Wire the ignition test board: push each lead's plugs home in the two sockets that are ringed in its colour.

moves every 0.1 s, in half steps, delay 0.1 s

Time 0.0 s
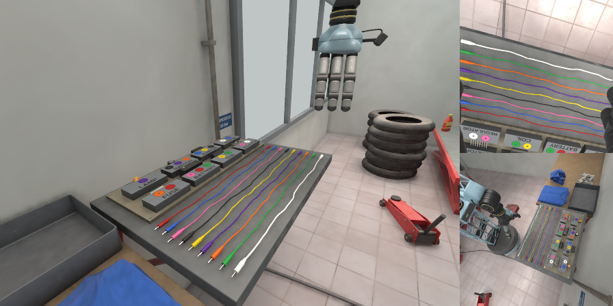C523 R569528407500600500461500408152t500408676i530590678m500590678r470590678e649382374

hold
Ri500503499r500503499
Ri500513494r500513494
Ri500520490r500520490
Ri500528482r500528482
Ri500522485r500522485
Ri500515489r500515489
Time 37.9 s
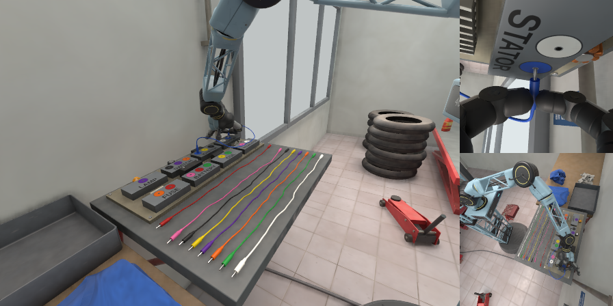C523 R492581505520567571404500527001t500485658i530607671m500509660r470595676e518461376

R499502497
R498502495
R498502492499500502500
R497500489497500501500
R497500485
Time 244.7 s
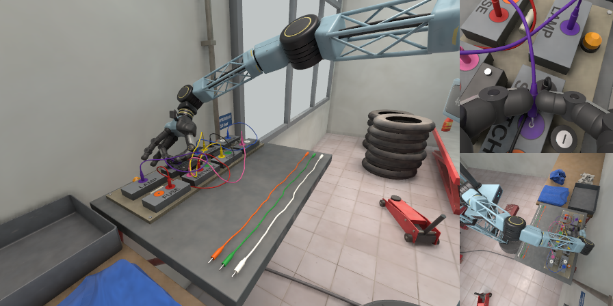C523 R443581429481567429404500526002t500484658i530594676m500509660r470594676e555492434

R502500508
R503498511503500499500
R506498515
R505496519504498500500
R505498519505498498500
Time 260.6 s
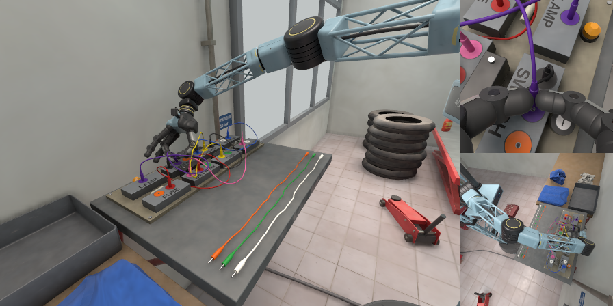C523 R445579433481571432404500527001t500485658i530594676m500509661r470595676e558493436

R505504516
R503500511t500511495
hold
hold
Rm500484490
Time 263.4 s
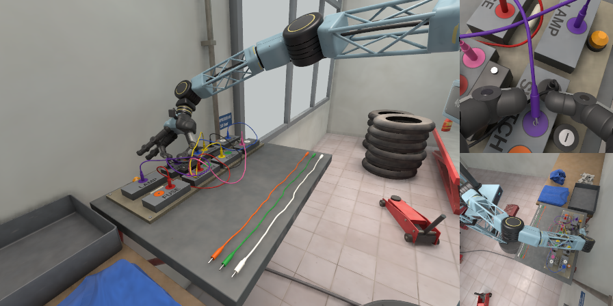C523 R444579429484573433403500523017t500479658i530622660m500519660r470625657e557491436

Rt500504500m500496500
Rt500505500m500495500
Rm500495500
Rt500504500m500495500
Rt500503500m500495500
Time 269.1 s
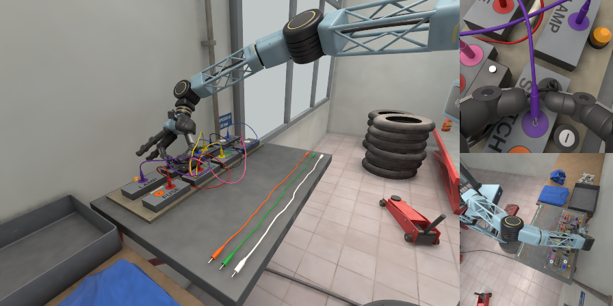C523 R444581428484575436403500523016t500479658i530625657m500518661r470622659e557489435

Rt500504500m500494499
Rt500504500m500494499
Rt500504500m500494499
Rt500504500m500495500
Rt500501499i500499501m500497499
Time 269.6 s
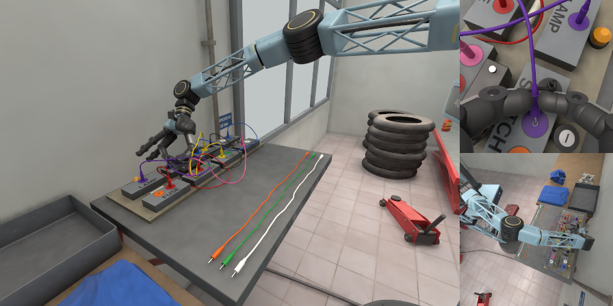C523 R444581428485575436403500523003t500485658i530625657m500511660r470621660e557489435

Rt500503497i500495504m500493496r500500499
Rt500505497i500493506m500491495r500496503
Ri500492506r500494505
Ri500492506m500491495r500494505
Ri500492506r500495503
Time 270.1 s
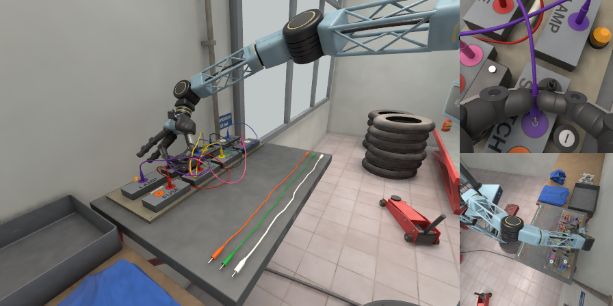C523 R444581428485575436403500523002t500485658i530619662m500510661r470615665e557489435

Rt500505497i500492505r500496503
Ri500492505r500496502
Ri500492505r500494503
Ri500492505r500496502
Ri500492504r500494503
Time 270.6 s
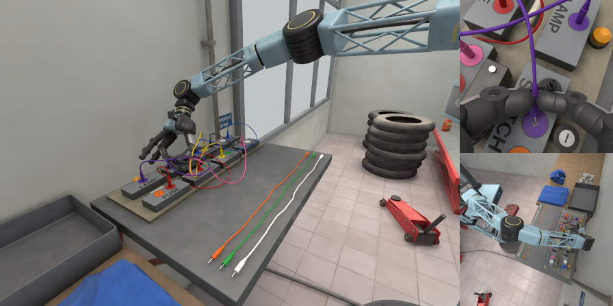C523 R444581428485575436403500523002t500485658i530607669m500510661r470607670e557489435

Ri500491504r500493504
R502498501i500492504
R503492506505502498500r500494503
R505488512513502498500
R506490515520502497500
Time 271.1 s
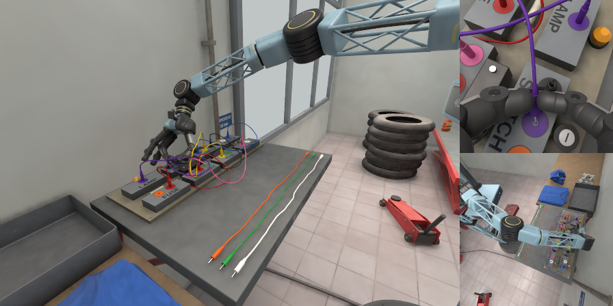C523 R444580429485576437403500524002t500485658i530595676m500510661r470599675e557487435

R507496513523502497500r500498501
R506500510524504498500r500498501
R506500510526504499500
R506500510526502499500e504446493
R506500510525502496500e501452489
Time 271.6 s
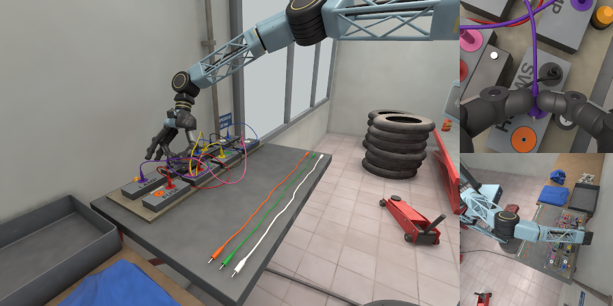C523 R446580432485587453404497526002t500485658i530594676m500510661r470595676e558474435

R506502510525502496500e494454485
R503500511527502497500
R504502509527502497500
R504502509524502498500
R506502510524502498500
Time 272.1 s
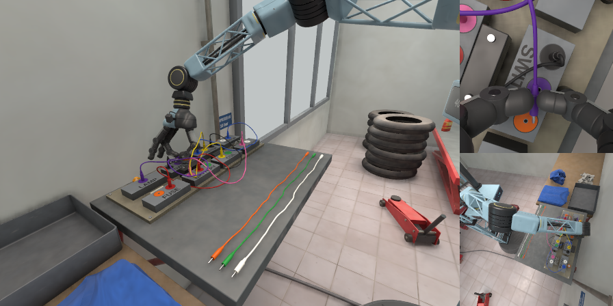C523 R447580435487596474404494527002t500485658i530594676m500510661r470595676e557462431

R506502510527502497500
R504502509527502497500
R505504507525500496500
R507512508521500496500
R503516506515500497500
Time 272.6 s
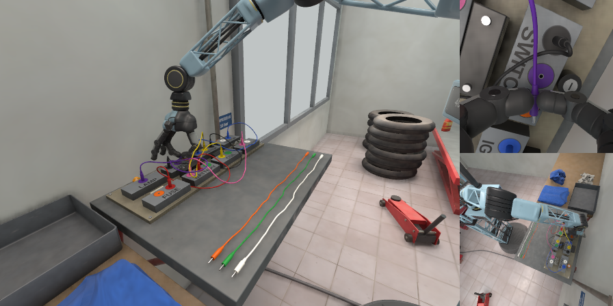C523 R449582439489599495404490527002t500485658i530594676m500510661r470595676e552451423

R501518503
R499514502504500500500
hold
R501504498
hold
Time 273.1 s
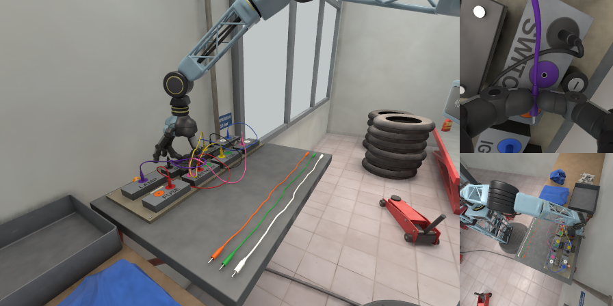C523 R449585440490599503404489527002t500485658i530594676m500510661r470595676e549450419

hold
hold
R500504500
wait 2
Rt500508496i500504498m500487493r500503498
Rt500511493m500481488
Rt500512493i500502499m500480488r500501499
R500500500i500499500
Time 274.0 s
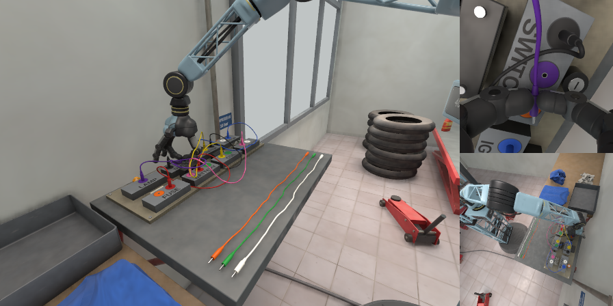C523 R449585440490599503404489527002t500485658i530597675m500510660r470597675e549450419

R501486498497500501500i500498501r500498501
R499472497496500500500m500480487
R498470496488500500500
R494480494480500503500
R496492495475500504500
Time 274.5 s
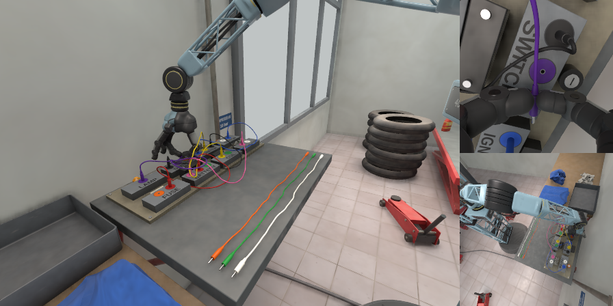C523 R449581439490599500404490527001t500485658i530596676m500510661r470596676e551449420

R494492494475500504500
R495494493474500501500
R493496492474500501500
R495498493475500504500
R497496494475498504500e519552531
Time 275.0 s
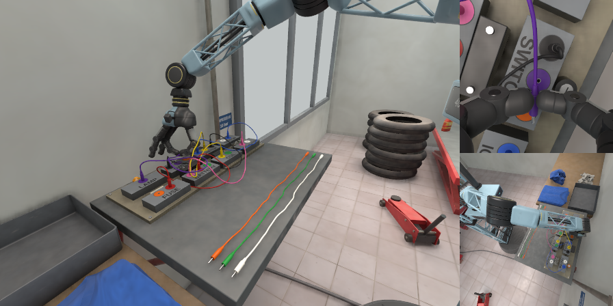C523 R447579437488597478404494528001t500485658i530595676m500510661r470595676e555458429

R495494493475498504500
R495498493473498503500
R493498492475500504500
R495498493475500504500
R495496493476498502500
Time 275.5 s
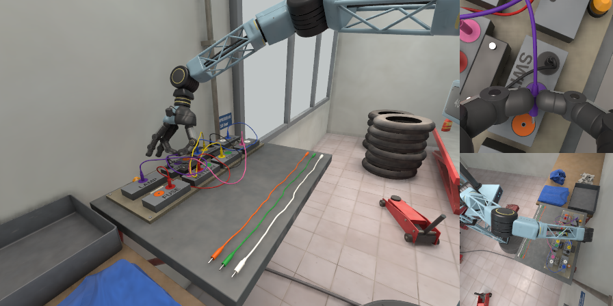C523 R446578434485589457404497528001t500485658i530595676m500510661r470595676e559471435

R495498493476498502500
R494498490477498503500
R496500491479498504500
R497502494484500505500
R498504495487500502500
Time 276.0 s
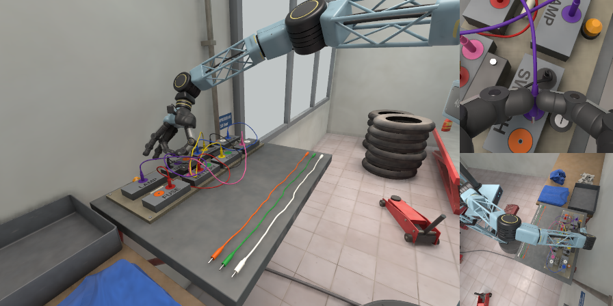C523 R445577432483578440404500527001t500485658i530595676m500510661r470595676e558483436

R499504493489500503500
R497502494489500503500
R499504493489500503500
R498504492489500503500
R498504495490500501500
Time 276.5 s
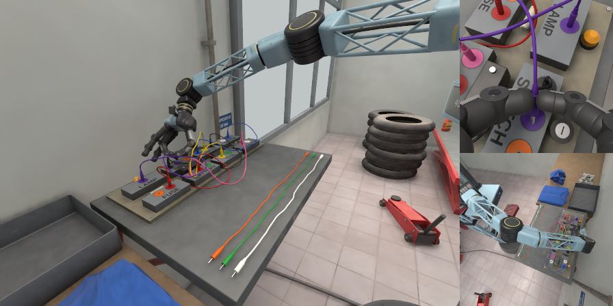C523 R444577430481571433404500527001t500485658i530595676m500510661r470595676e558490436

R498504495492500502500
R498502496495500502500
hold
R501498498
R501500498
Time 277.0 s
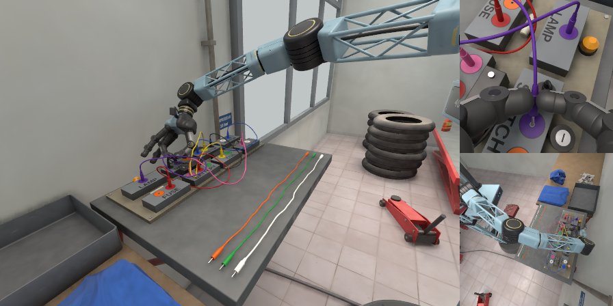C523 R443578429480567428404500527001t500485658i530595676m500510661r470595676e558494436

hold
hold
R500508500
R502514501
R502514501
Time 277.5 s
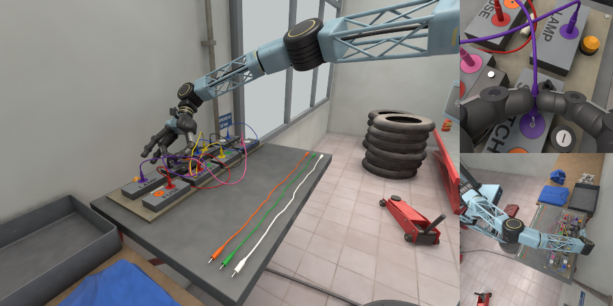C523 R444579429480567428404500527001t500485658i530595676m500510661r470595676e558494436

R501508503
hold
R501504503
R502502505
R502502508497502501500
